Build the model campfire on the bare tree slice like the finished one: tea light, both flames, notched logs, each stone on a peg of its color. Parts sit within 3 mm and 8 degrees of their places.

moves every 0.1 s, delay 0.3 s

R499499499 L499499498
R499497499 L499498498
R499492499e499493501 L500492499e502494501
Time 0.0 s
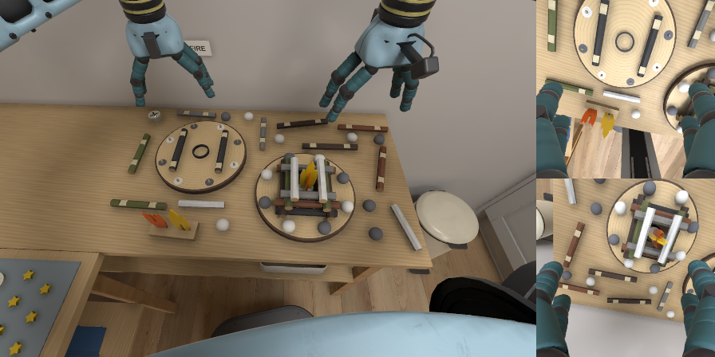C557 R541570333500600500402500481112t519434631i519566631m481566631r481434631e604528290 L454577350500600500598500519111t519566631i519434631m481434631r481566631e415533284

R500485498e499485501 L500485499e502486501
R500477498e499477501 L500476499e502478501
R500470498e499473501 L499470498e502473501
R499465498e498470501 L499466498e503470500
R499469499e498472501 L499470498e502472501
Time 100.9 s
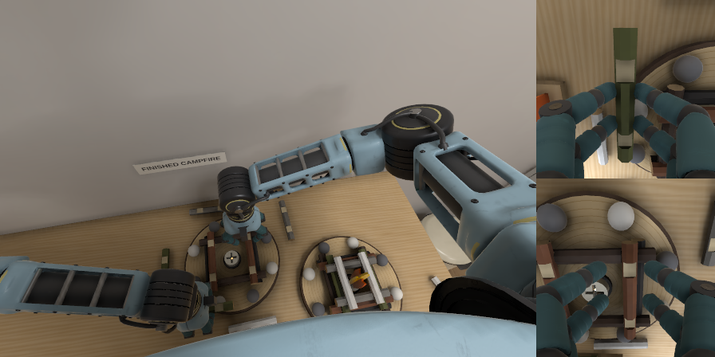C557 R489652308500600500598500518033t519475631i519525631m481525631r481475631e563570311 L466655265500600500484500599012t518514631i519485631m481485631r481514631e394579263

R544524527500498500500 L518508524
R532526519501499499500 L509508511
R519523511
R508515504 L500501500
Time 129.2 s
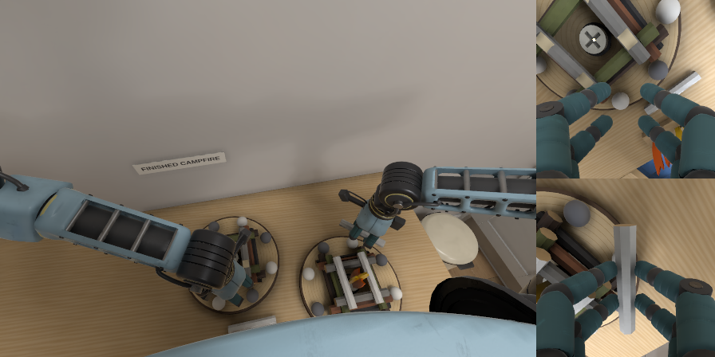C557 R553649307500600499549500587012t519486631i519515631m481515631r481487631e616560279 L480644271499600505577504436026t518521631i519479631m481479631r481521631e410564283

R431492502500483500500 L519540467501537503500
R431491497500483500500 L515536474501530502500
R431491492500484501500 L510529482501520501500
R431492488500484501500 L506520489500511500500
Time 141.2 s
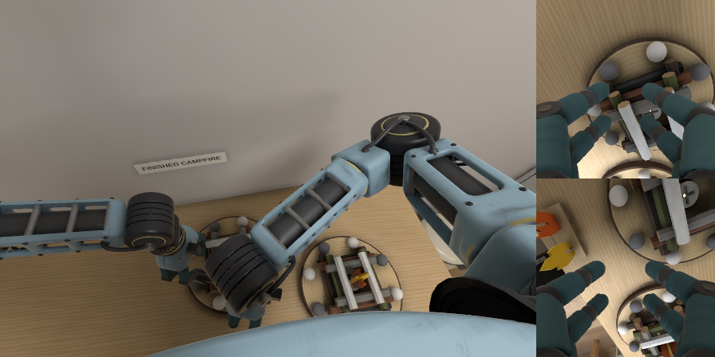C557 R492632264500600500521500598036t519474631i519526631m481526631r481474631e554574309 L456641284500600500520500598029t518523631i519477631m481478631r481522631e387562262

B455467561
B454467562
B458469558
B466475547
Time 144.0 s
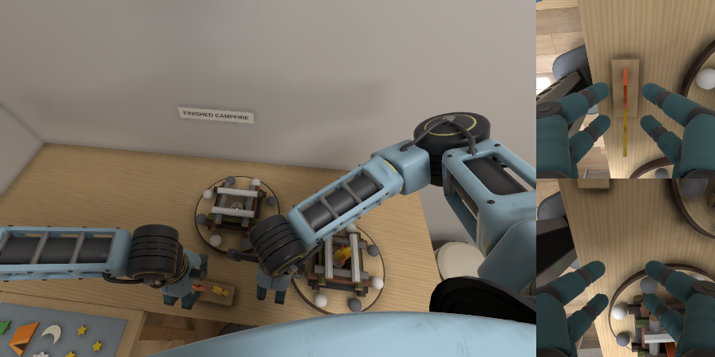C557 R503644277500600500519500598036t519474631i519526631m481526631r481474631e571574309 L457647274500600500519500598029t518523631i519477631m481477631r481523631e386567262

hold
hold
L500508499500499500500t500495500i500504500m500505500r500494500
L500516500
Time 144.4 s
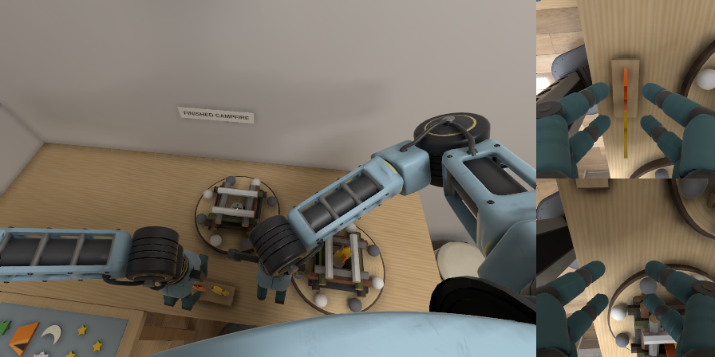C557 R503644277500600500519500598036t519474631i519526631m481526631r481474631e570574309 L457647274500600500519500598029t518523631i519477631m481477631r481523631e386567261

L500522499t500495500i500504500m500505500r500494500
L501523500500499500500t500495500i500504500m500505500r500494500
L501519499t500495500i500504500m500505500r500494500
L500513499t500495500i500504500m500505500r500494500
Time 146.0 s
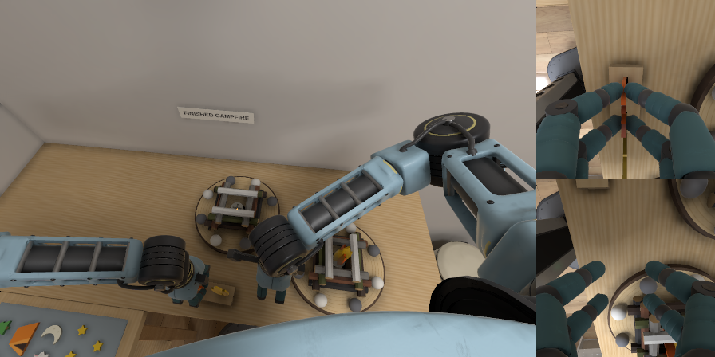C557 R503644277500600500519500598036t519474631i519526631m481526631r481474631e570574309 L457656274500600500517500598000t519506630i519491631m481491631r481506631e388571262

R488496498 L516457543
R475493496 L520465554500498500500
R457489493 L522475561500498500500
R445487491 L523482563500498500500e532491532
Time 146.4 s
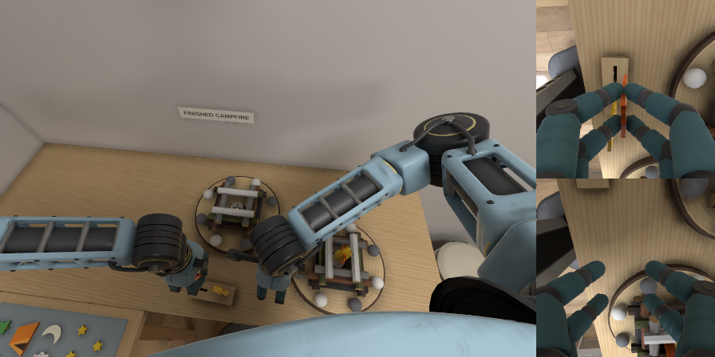C557 R502644277500600500519500598036t519474631i519526631m481526631r481474631e569574309 L460642283500600500517500599000t519505630i519491631m481491631r481506631e389564266

R438486489500500501500 L523486564
R439487488 L523488564501498500500
R452493490 L523489563
R467500493 L522492560501498499500
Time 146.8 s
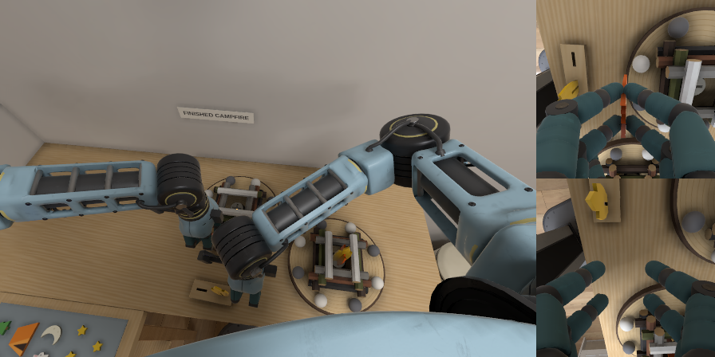C557 R485640274501600500519500598036t519474631i519526631m481526631r481474631e552575309 L467634304499600499515501599000t519505630i519491631m481491631r481506631e399561276

R482503496 L518498548
L513504534501499500500
L507505518
L503504508
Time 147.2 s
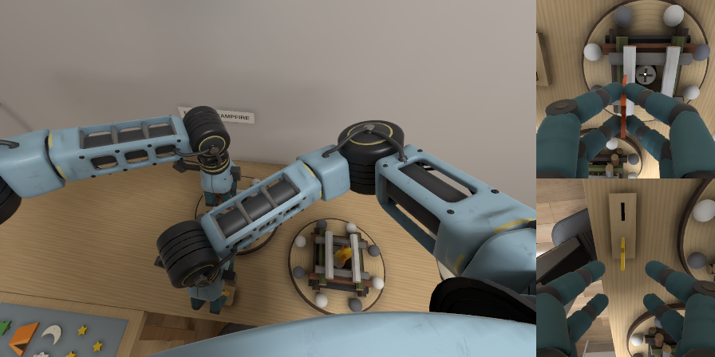C557 R471639272501600500519500598036t519474631i519526631m481526631r481474631e539576306 L475632325500600499513501599000t519505630i519491631m481491631r481506631e412561284

hold
hold
L500500499501500500500
L501501499
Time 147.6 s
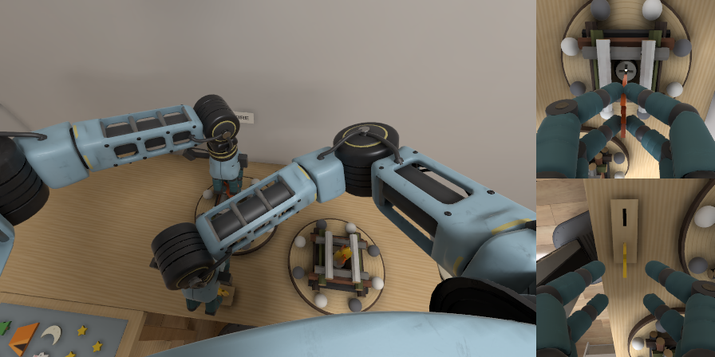C557 R471639272500600500519500598036t519474631i519526631m481526631r481474631e538576306 L476633330500600499512501599000t519505630i519491631m481491631r481506631e416562286

L501507499499501499500
L501515500498503498500
L500525500
L500530500
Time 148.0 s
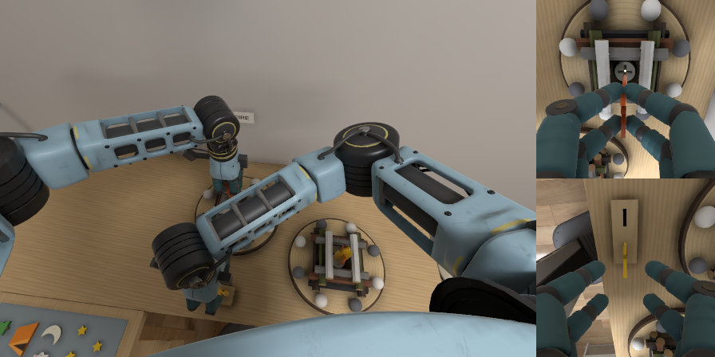C557 R471639272500600500519500598036t519474631i519526631m481526631r481474631e538576306 L477634330500600500513500599000t519505630i519491631m481491631r481506631e416562286

L500529499500500499500
L501523498
L501513499500500500500t500491496
hold
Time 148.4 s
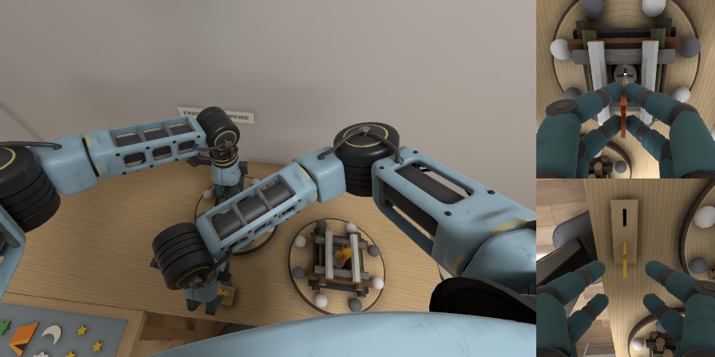C557 R471639272500600500519500598036t519474631i519526631m481526631r481474631e538576306 L477643330502600498515502599000t519505630i519491631m481491631r481506631e418567285

L500501499
hold
hold
hold
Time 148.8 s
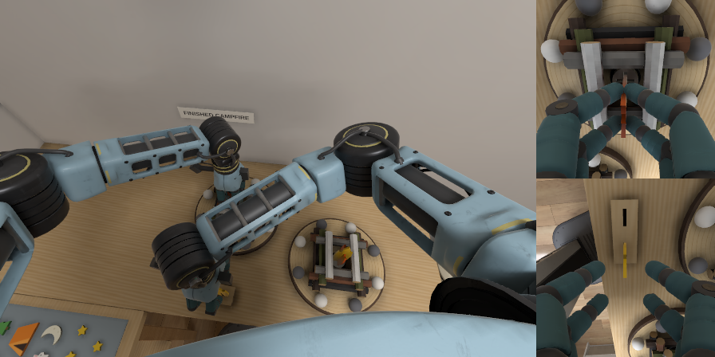C557 R471639272500600500519500598036t519474631i519526631m481526631r481474631e538576306 L477647330502600497515502599000t519506630i519491631m481491631r481506631e419569285

L500501499
L500502499
L500504499
L500505499
L501506499i501517491m501519490r501482490
L501506499
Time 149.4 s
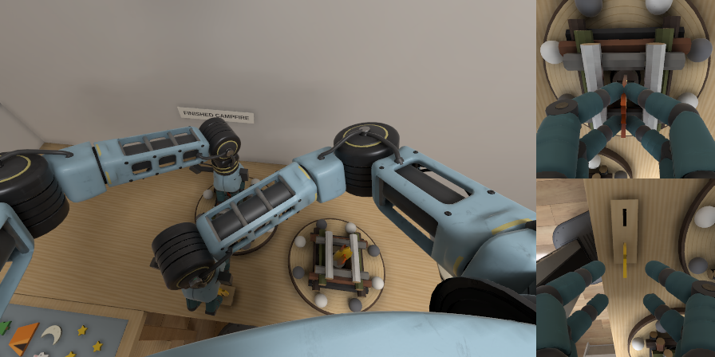C557 R471639272500600500519500598036t519474631i519526631m481526631r481474631e538576306 L476648330502600497515502599000t519506630i519491631m481491631r481506631e419569285

L501504499
hold
hold
L500500499
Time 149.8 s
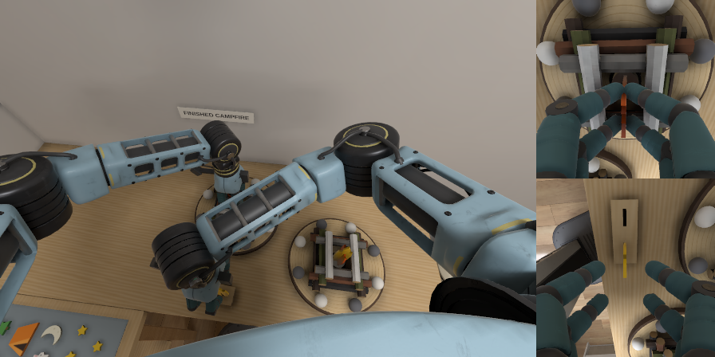C557 R471639272500600500519500598036t519474631i519526631m481526631r481474631e538576306 L476650330502600497515502599000t519506630i519491630m481491631r481506631e420570285

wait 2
R501508499t500506500i500495500m500495500r500505500 Lt500495499i501509497m501510496r501491496
R501518499 Lt501500500i500499500m500499500r500500501
R501529499t500506500i500495500r500505500 Lt500502500i500498500m500498500r500502500
R501534499t500506500i500495500m500495500r500505500 Lt500504500i500496500m500496500r500504500
R500534499t500506500i500495500m500495500r500505500 L501497499t500511500i500490500m500490500r500512499
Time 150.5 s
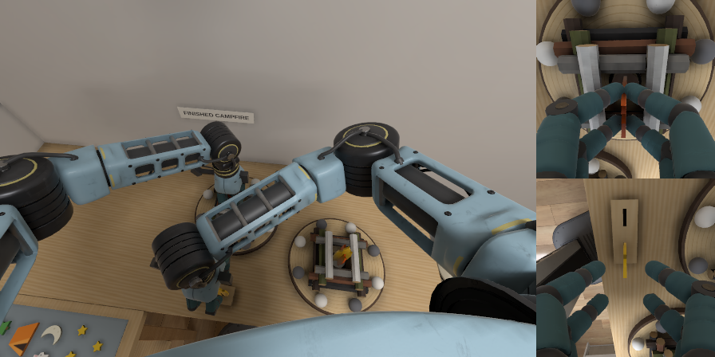C557 R471641272500600500519500598031t519476631i519524631m481524631r481476631e538577306 L476650330502600497515502599000t519506631i519491631m481491631r481506631e420570285

R500530499t500506500i500495500m500495500r500505500 L501492499t500512500i500489500m500489500r500513499
R501522499t500506500i500495500m500495500r500505500 L501477499t500509500i500494500m500493500r500509500
R501513499t500506500i500495500m500495500r500505500 L500466499m500498500r500504500
R501506499t500506500i500495500m500495500r500505500 L500470499
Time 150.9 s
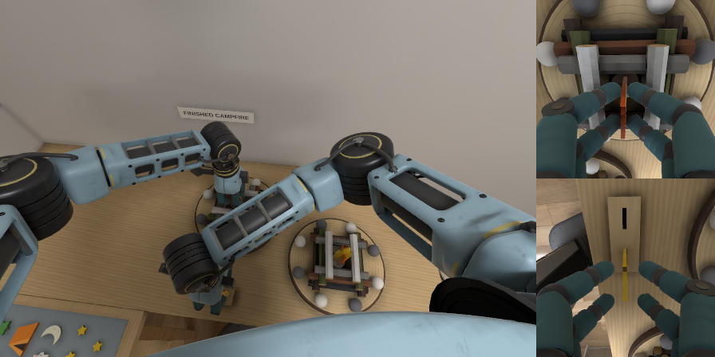C557 R471652272500600500519500598018t519484631i519518631m481518631r481482631e538582303 L476650330502600497515502599013t519514631i519484631m481484631r481513631e420570285

Rt500506500i500495500m500495500r500505500 L501483499
Rt500506500i500495500m500495500r500505500
Ri500495500m500495500r500505500
Rt500501499i500499500m500495500r500505500
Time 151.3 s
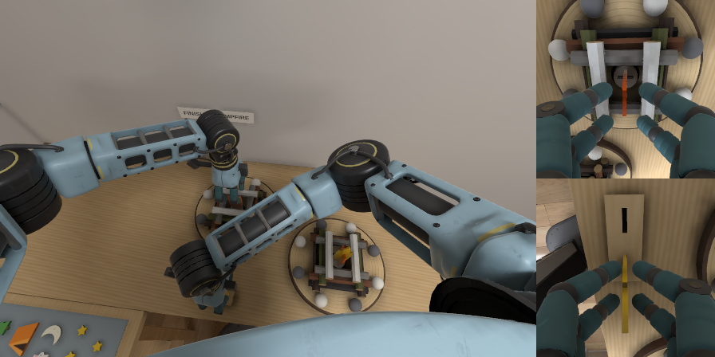C557 R471657272500600500519500598005t519491632i519513631m481513631r481487631e538583303 L476640330502600498515502599024t519520631i519480631m481480631r481519631e417565286

Rt500502499i500498499m500499500
Rt500507497i500491496m500494497r500507497
Rt500512495i500484493m500487493r500513493
R500499499t500514493i500480490m500482490r500517490 L499499500t500506500i500494500m500494500r500506500
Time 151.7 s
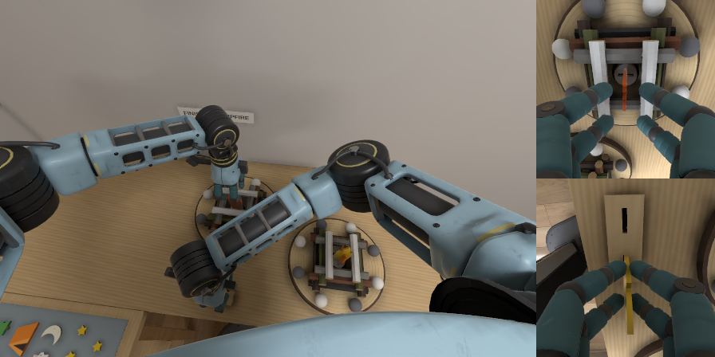C557 R471657272500600500519500598001t519493632i519511632m481509632r481491632e538583303 L477640330502600497515502599024t519520631i519480631m481480631r481519631e417565285

R501491500r500516491 L491496505t500508500i500492500m500492500r500509500
R501481502500502500500 L481492511
R502472512500510500500t500512494m500484492 L468487519
R502467525500519500500 L458483526501500500500
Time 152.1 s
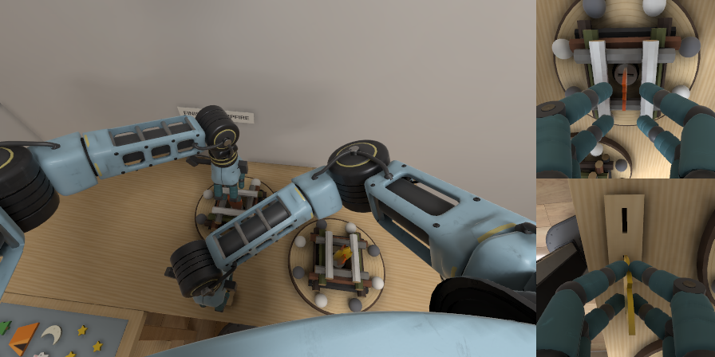C557 R471657272500600500519500598000t519496631i519510631m481508631r481493631e538583303 L476640330502600497515502599029t519523631i519478631m481478631r481522631e417565285

R504464538500528500500 L452481530501500501500
R505463546500534500500e521489510 L450480531
R506464551500538500500 L450480531501500501500
R506465553500540499500 L450480531502500501500
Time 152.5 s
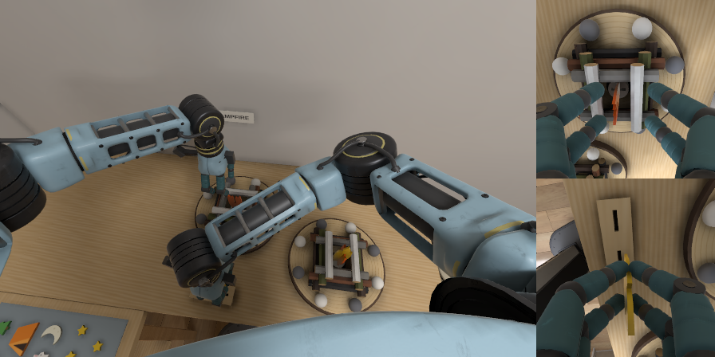C557 R471647277500600500532500595000t519496631i519510631m481508630r481493631e542578306 L465635337502600498515502599039t519528631i519472631m481473631r481528631e412562284

R506468556500541499500 L451482530
R506471557501542500500 L454485527
R506475558501543500500 L464492521501500501500
R507480558501544500500 L476499514
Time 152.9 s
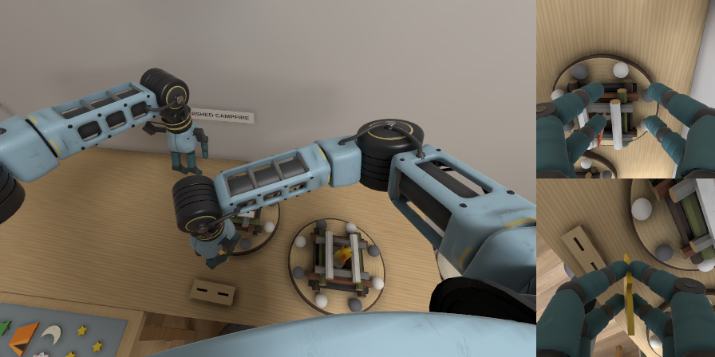C557 R473635295500600500571501571000t519496631i519510631m481508630r481493631e549574309 L447629349501600499515501599039t519528631i519472631m481472631r481528631e410559283

R506485556501542500500 L489502507
R506490551501538500500 L496502502501500501500
R505497539501529500500
R504503525501520500500
